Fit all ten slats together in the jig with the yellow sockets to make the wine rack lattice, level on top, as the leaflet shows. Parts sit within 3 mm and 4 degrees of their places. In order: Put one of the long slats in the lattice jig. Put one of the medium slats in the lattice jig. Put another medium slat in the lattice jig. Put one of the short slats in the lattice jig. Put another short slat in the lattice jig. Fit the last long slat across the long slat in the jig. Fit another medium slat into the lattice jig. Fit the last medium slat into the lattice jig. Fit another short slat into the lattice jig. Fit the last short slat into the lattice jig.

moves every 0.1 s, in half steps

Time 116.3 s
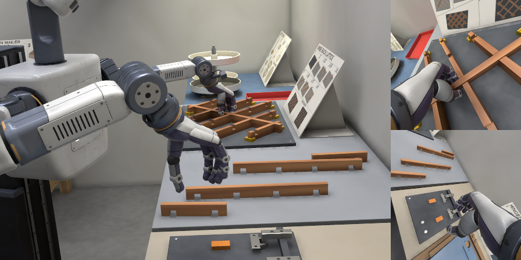C518 R491599471500600500580500560050t515514625i521579626m504579625r488580622l473582609e399573429 L518647742498599487423490437025t516472625i522432625m504432624r487426622l473424610e423599703

L498480499t499506499i499499500m500498501r500504500l500504500
L499460497500502500500t499501500r500505500l500506500e502500501
L502436490500504500500m500502501r500504500
L502422475500510500500
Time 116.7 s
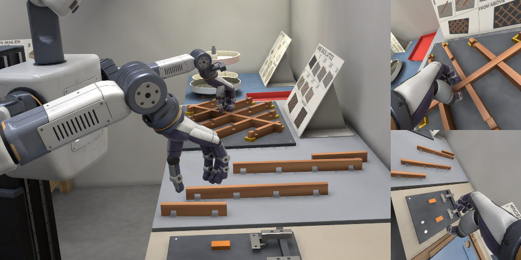C518 R491599471500600500580500560050t515514625i521579626m504579625r488580622l473582609e399573429 L518637741498599487422490438028t515475625i521432625m504432625r487431622l473429610e423598703

L505430434502526501500
L505452391502542501500e485504499
L507472369502552501500e484512496
L506486360502556501500e491512497
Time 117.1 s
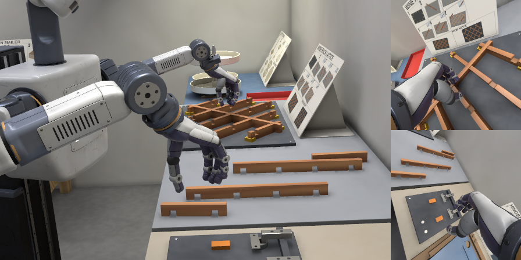C518 R491599471500600500580500560050t515514625i521579626m504579625r488580622l473582609e399573429 L519628720494599490408491463027t515474625i521432625m504432625r487432622l473429610e421598703

L507496356500556500500e494504498
L507502356500556500500e500502500
L506502358500556500500e510498502
L506502358500556500500e520494503
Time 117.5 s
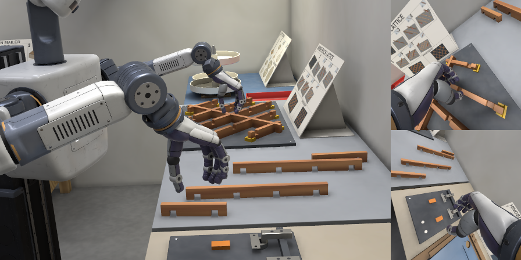C518 R491599471500600500580500560050t515514625i521579626m504579625r488580622l473582609e399573429 L521628691492600495400492501027t515474625i521432625m504432625r487432622l473429610e421599703

L507500356500556500500e533492503
L508502354501556498500
L507502356501556498500
L507502356499556497500
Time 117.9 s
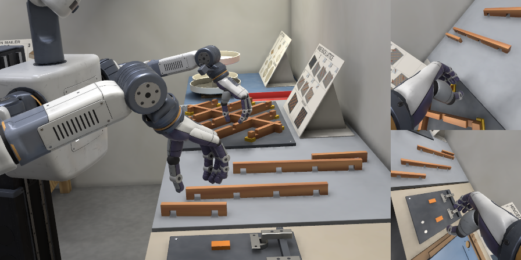C518 R491599471500600500580500560050t515514625i521579626m504579625r488580622l473582609e399573429 L522628662491600500408492538027t515474625i521432625m504432625r487432622l473429610e429595704

L506500358498556499500e572466500
L506500358498556499500e585462494
L506500358501556498500e596456486
L505502357499556497500
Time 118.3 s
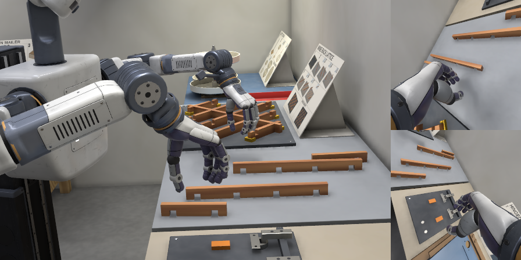C518 R491599471500600500580500560050t515514625i521579626m504579625r488580622l473582609e399573429 L523628637492600503426492567027t515474625i521432625m504432625r487432622l473429610e446587703

L506500358499554497500
L505502355499554497500
L507500356499556497500
L507502356499556497500
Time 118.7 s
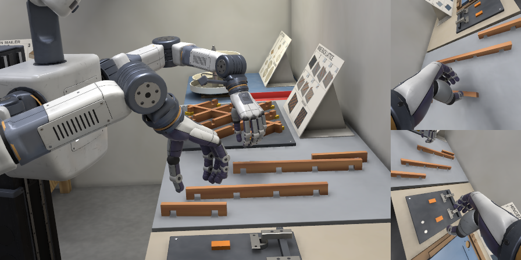C518 R491599471500600500580500560050t515514625i521579626m504579625r488580622l473582609e399573429 L525628605496600506462493592027t515474625i521432625m504432625r487432622l473429610e469574694

L506504358497554497500
L506508364496552499500e606464400
L506512377496548499500e590472403
L504518400498538499500
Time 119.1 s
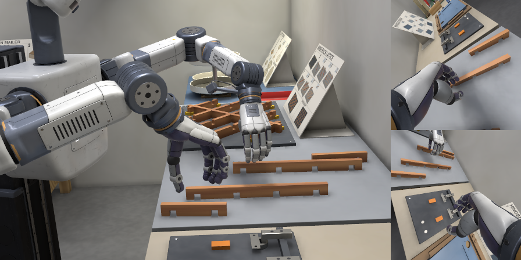C518 R491599471500600500580500560050t515514625i521579626m504579625r488580622l473582609e399573429 L526629582498600506492494600027t515474625i521432625m504432625r487432622l473429610e491566675

L503526427499528497500
L502530452499520497500
L502524475498510499500
L502516490
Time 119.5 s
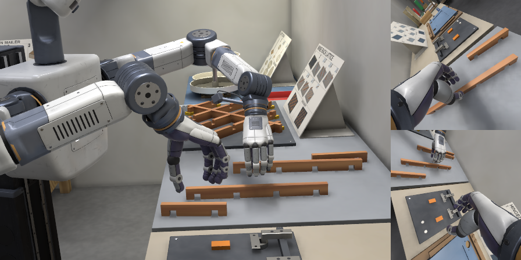C518 R491599471500600500580500560050t515514625i521579626m504579625r488580622l473582609e399573429 L527635570500600505508495600027t515474625i521432625m504432625r487432622l473429610e499567664

hold
hold
hold
L499512502
L499528502
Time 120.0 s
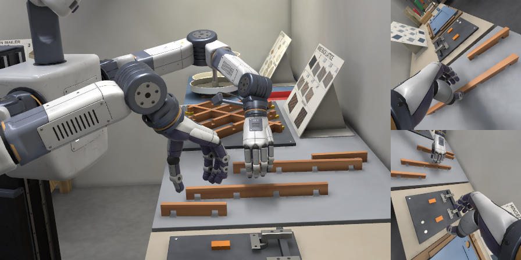C518 R491599471500600500580500560050t515514625i521579626m504579625r488580622l473582609e399573429 L526636570500600505508495600027t515474625i521432625m504432625r487432622l473429610e499568664

L500546500
L502554501e507518492
L500552500e508518490
L500538500e503510497
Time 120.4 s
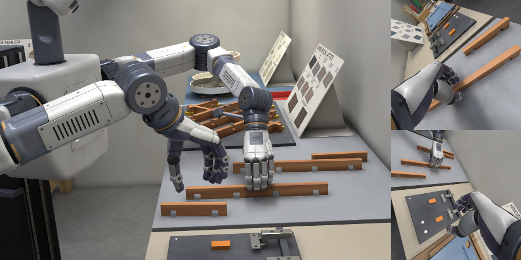C518 R491599471500600500580500560050t515514625i521579626m504579625r488580622l473582609e399573429 L527645570500600505508495600027t515474625i521432625m504432625r487432622l473429610e500572663

L500524500
L500512500
L500506500
L500502500
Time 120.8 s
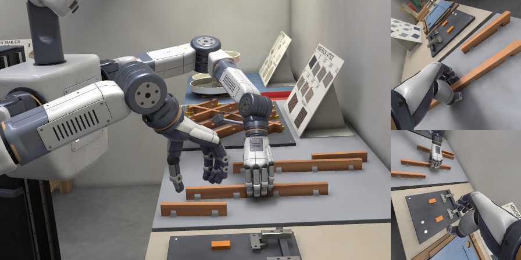C518 R491599471500600500580500560050t515514625i521579626m504579625r488580622l473582609e399573429 L527649570500600505508495600027t515474625i521432625m504432625r487432622l473429610e501573662

hold
hold
Lt501486500i501505501m499506501
Lt502482498i501511497m500511496
Lt502481496i500511497m500511495
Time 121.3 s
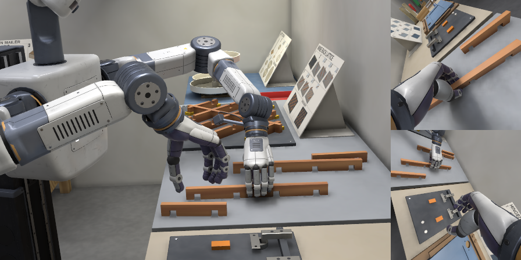C518 R491599471500600500580500560050t515514625i521579626m504579625r488580622l473582609e399573429 L527649570500600505508495600013t516465625i522437625m504437625r487432622l473429610e501573662

Lt504476491i499511496m501511495
Lt502476491i499511496m501511495
hold
hold
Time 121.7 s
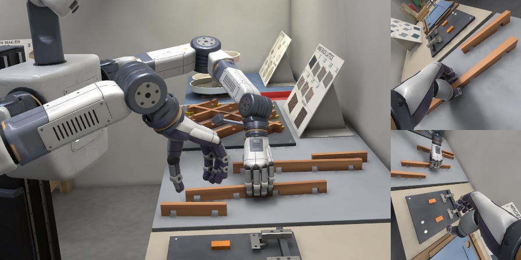C518 R491599471500600500580500560050t515514625i521579626m504579625r488580622l473582609e399573429 L527650570500600505508495600010t517464625i522438624m504439624r487432622l473429610e501573662

hold
hold
L500480500
L500458500
L499432504
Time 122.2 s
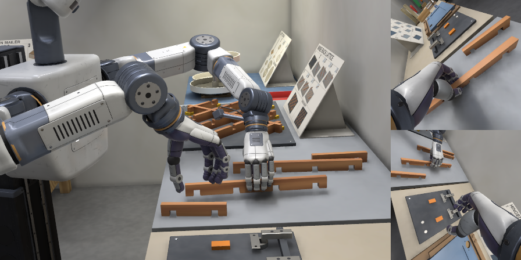C518 R491599471500600500580500560050t515514625i521579626m504579625r488580622l473582609e399573429 L526644570500600505508495600010t517464625i522438624m504439624r487432622l473429610e500572663

L498418516500494500500e481466523
L497420556500472500500e452462562
L492440599502452501500
L490462628502438501500
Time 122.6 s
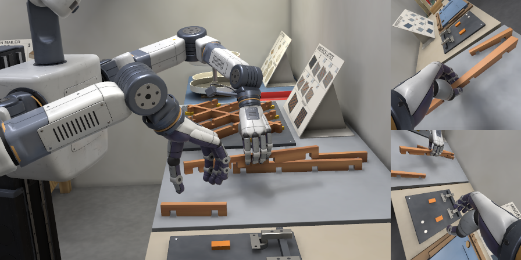C518 R491599470500600501580500560050t515514625i521579626m504579625r488580622l473582609e399573429 L525630584499600505485494599010t517464625i522438624m504439624r487432622l473429610e491566674

L489480636502434501500
L489494636504434501500
L490500635503434503500
L492500635503434503500
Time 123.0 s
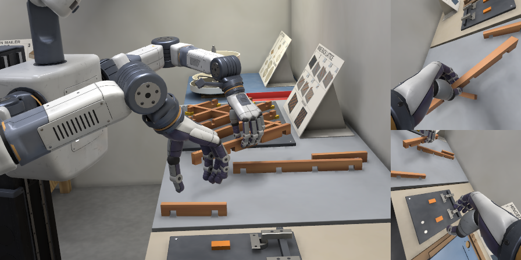C518 R491599471500600500580500560050t515514625i521579626m504579625r488580622l473582609e399573429 L523629608496600505447493585010t517464625i522438624m504439624r487432622l473429610e468574694

L491500637504432501500
L491500637504434501500e389572537
L490500639503434503500
L490500639503434503500
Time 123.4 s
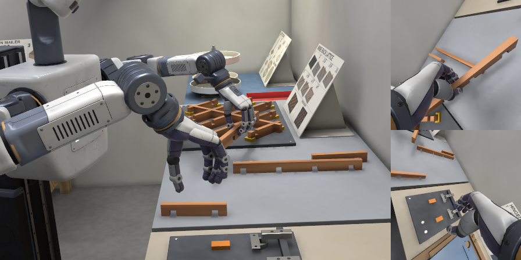C518 R491599471500600500580500560050t515514625i521579626m504579625r488580622l473582609e399573429 L521629639492600502412492547010t517464625i522438624m504439624r487432622l473429610e445589703

L490500641503432503500e411554506
L490500639503434503500e423546500
L490500641501434503500e436534496
L490500639501434503500e446526496
